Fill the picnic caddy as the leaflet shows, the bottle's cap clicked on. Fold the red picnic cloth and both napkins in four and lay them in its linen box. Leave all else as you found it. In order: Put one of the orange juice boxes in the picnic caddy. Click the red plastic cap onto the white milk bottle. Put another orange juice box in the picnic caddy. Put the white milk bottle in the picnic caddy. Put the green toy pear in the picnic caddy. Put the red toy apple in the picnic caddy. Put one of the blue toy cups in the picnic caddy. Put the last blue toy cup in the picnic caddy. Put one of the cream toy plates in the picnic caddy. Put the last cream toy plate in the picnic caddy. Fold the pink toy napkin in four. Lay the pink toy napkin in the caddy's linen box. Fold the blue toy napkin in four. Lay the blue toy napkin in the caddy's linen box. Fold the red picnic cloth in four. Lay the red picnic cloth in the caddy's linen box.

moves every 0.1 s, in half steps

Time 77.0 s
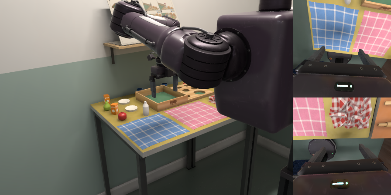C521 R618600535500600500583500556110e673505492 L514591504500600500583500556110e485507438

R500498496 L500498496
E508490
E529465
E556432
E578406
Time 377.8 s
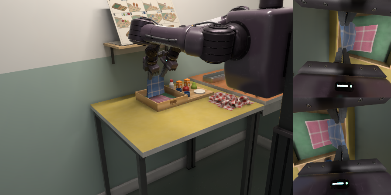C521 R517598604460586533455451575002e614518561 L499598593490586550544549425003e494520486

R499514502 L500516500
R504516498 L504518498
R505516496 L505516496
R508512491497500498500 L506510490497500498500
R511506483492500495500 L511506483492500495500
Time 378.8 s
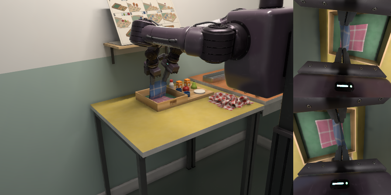C521 R520605598467591523452463580002e613520560 L502605587497591540548537420003e495522487

R513510480487500494500 L513508480487500494500
R516512479487500494500 L514512478488500493500
R516512479488500493500 L514512478488500493500
R514512478488500493500 L514512478488500493500
R514512478488500493500 L513512480490500494500
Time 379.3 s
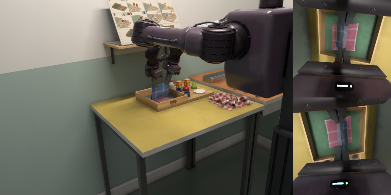C521 R523608594472595513450474583002e611522560 L505608583502595531550525417003e497523489

R514514481490500494500 L513514480490500494500
R513518480490500494500 L513516480489500495500
R513520480490500494500 L513518480489500495500
R513518482490500494500 L513520480490500494500
R514518481490500494500 L512518481490500494500
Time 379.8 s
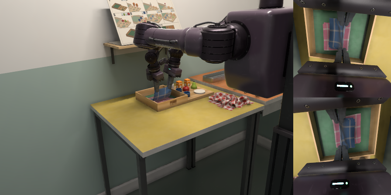C521 R526614588479598502449487585002e608524558 L508614577509598520551513415003e498525491

R513518480490500494500 L512518481490500494500
R512518481493500496500 L509518482492500495500
R511518486495500497500 L510518485493500496500
R511518486495500497500 L509516486494500498500
R511516486495500497500 L510516485494500498500
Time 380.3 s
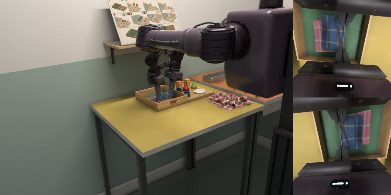C521 R528619585483598496449494586002e606528557 L510618574512598513551505414003e500528493

R511516486494500498500 L510516485495500497500
R510516485494500498500 L509516486497500498500
R507514488497500498500 L507516488497500498500
R508514491 L506514490
R508512491498500499500 L506512490498500499500
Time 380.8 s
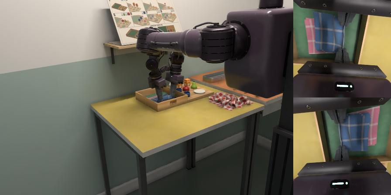C521 R530623582485599492449499586002e606530557 L512623571515598510551501414003e501530493

R508510491 L505510492
R506506494498500499500
L502500497
R502498497
hold
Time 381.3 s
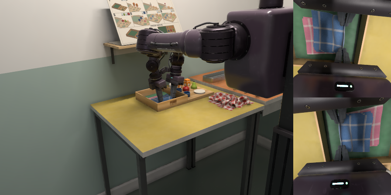C521 R531625581485599491449500586002e606531556 L513625570515598509551500414003e500531493

L502498497
hold
R504498498500500500511 L502498497500500500510
R505498496
R506498494500500500518 L503498495500500500517
R506498494 L504498493
R506498494 L504498493
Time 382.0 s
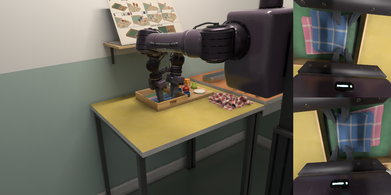C521 R531625581485599491449500586020e606531557 L513625569515598509551500414020e500531492

R506498494 L506498494
R508500491 L507500493
R510500485e502496504 L509500486
R511500483 L511500483
R512500481 L510500480e494496498
